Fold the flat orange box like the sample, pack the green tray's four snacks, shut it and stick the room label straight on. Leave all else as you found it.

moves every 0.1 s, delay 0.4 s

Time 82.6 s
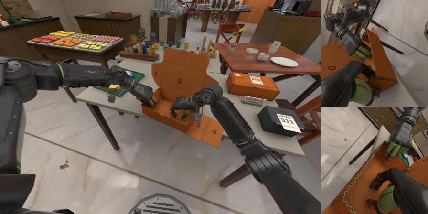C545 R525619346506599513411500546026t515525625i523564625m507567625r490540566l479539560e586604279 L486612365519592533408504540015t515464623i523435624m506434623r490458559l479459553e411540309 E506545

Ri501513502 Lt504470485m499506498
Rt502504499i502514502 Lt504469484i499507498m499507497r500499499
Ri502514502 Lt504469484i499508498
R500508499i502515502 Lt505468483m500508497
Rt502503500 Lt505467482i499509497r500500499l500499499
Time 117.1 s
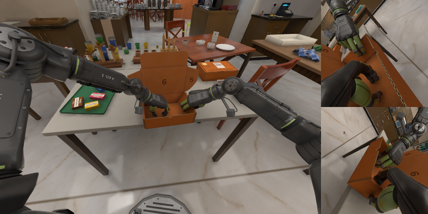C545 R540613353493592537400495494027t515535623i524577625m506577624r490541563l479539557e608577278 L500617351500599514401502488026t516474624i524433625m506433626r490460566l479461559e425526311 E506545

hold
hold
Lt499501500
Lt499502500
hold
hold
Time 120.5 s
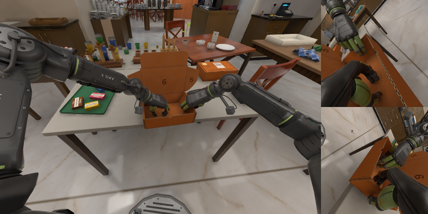C545 R540612352501593538401505490027t515535625i524578626m506576626r490540566l478539559e607574281 L500617351500599514401502488027t514474624i524433625m506433626r490460566l479461559e425526310 E506545

Rt501515493i499491498m500491497r500500499l500500499
Rt503530484i498482496m499483494r500500497l500500497
Rt505539477i498477495m499478492l501500497 Li500498501
Ri498481496m499481493r500500497 Lt503500500
Rt506536479r500500497l501501498
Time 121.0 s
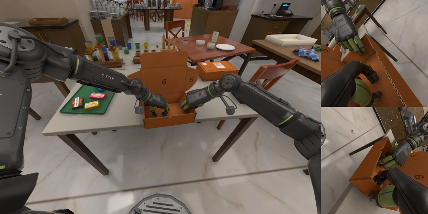C545 R540612352501593538401505490022t515539624i524577625m506575625r490540566l478539559e607574281 L500617351500599514401502488026t514474625i524433625m506433626r490460566l479461559e425525310 E506545

Rl501501498
Rr500500497l500500498
Ri499486496m500485494r500500497l500500498 Li501497501
Rt506534479i499486496m500484494l500500498 Lt503499500
R495497499r500501497l500501498
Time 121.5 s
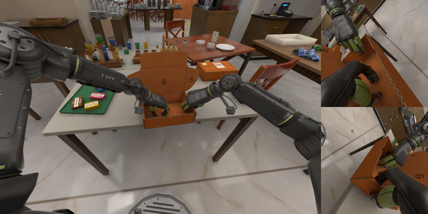C545 R541613353501593538401505490011t515544623i523570625m506569624r490540561l479540555e607574280 L500617351500599514401501488026t515474624i523433625m506433626r490460566l479461559e425525310 E506545

Li501496501
Lt503498500
Rt505533479r499501499l500501499
Li500496501
hold
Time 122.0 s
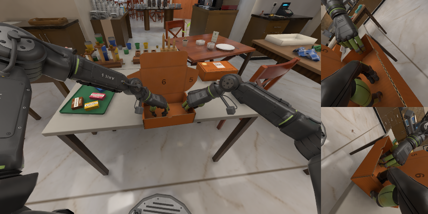C545 R541613353501593538401505490004t515547622i523565624m507566623r490541557l479541552e607574280 L500617351499599514401501488027t515474624i524433625m506433626r490460566l479461559e425525310 E506545

R496498499500499506500r500502499
R497498499499499512500
R497498499498500515500
R497498499498500516500 Lt503498500i500496502
R497498499498500517500e503512492
R497498500498500517500
R497498500499499517500t506532480m499483492 Li501494502
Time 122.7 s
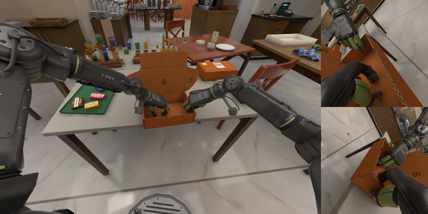C545 R541613353489593536401492490003t515547622i523565624m507566624r490543556l478542551e608578278 L500617351499599514401501488026t515474624i524433625m506433626r490460566l479461559e425525310 E506545

R497497500499500517500
R497496500499500511500 Lt501499500i501492502
R496495500500500504500t507530481m498481490
R494495500501499495500 Lt500499500
R493494499502499488500 Li502491502
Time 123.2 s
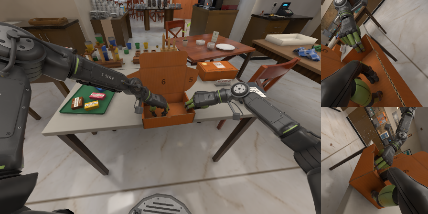C545 R541613352462586534407463491003t514549621i523566624m507568625r490543556l478542551e608585273 L499617351499599514401501488025t516474624i523435625m506433626r490460566l479461559e425525310 E506545

R493494499502500485500 Li502490502
R493494499502500485500
R493495499502500485500 Lt499499500
R494496499502500486500 Li502489502
R495496499502500491500
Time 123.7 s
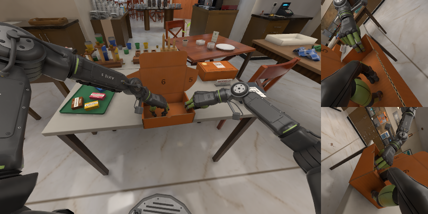C545 R541613353473590535404475490003t514549621i523566624m507568625r490543556l478542551e608582275 L499617351499599514401501488025t516473624i523435625m506433626r490460566l479461559e425525310 E506545

Lt498500500
Li502489502
Li502488501
R496498499t505528484i499489496m499485494 Lt497500499
R496503499t504521490i500493498m499489496 Lt497501500
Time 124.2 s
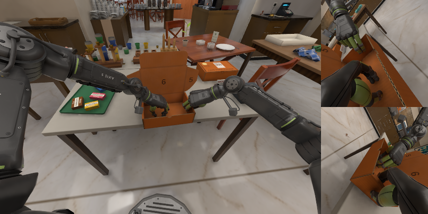C545 R541613353492593537401495490003t515548622i523566624m507566624r490543556l478542551e608576278 L500617351499599514401501488024t517473624i524434625m506433626r490460566l479461559e425525310 E506545

R496508499t504516493i500496499m499492497e500500500 Li502488502
R496511499t503514494i500499499m499493497 Lt497502500
R496514500t504511496i501500500m499495498
R495515500t504510496i501501500
R495515499t503512495i499500500m500497499 Lt499502501
R494515499t502511495i499500500m501498500 Li503488503
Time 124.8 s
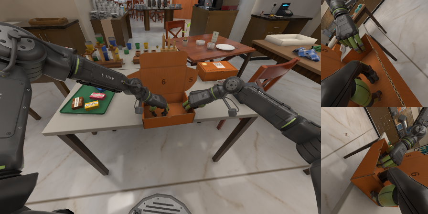C545 R541613353491592538401494490004t514547623i523566624m506566624r490543556l478542551e608576279 L499617351499599515401501488025t515473624i523433624m506433626r490460566l479461559e425525311 E506545

Rt502511496i499501500 Lt500501501
R493514499m500499500 Lt501501501i503487503
R492514499t503510496
Lt501501500
hold
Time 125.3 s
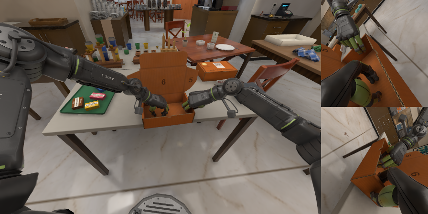C545 R540614353490592539401494490006t514545623i523566624m506566624r490543555l478542551e608577279 L499617351499599515401501488026t513474624i523434625m506433626r490460566l479461559e425525311 E506545

Lt501501500
Rt503512496 Lt502501500i503485503
hold
Li503485502
Rt503512496
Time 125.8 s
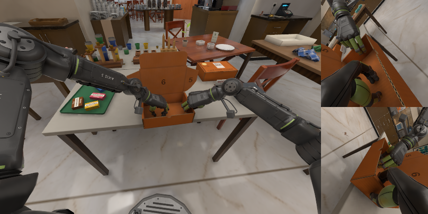C545 R540614353491592539401494490009t514543623i523567624m506565624r490543555l478542551e608577279 L499617351499599515401501488026t514474624i523434625m506433626r490460566l479461559e425525311 E506545

Rt502506498i501500501r500498502l500499501 Lt500499500i503484502
Rt502495500i501499501m500500501r500498506l501499503 Lt499499500
Rt502488500i501498501r500497509l501498507
Rt502489500m500500501l500499505 Li504485502
Rt501491500i500498500r500499507l500499503
Rt500496500i500499500r500500507l500500502
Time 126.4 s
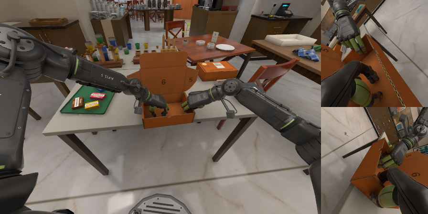C545 R539614353491592539401494490010t513541624i523567625m506565624r490542555l478541551e608577279 L499617351500599515401501488027t516474625i524433626m506433626r490460566l479461559e424526311 E506545

Rt500499500r500500508 Li503486501
Rt500501500r499500509
Rl501500501
Rr499501509l501500501
R499514500
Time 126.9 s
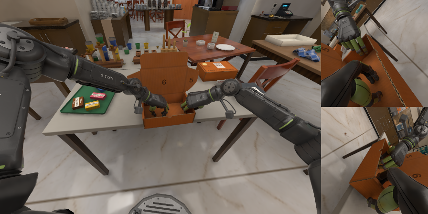C545 R539614353490592539401494490022t515528624i524565625m506565625r491539560l478539557e608577279 L499617352500599515401502488026t515474624i524433626m506433626r490460566l479461559e425526311 E506545

R498515500r500502509
Rr500503509 Lt501500500
R497516500l500499501 Li502486502
Rr500504510
hold
Rr499504510
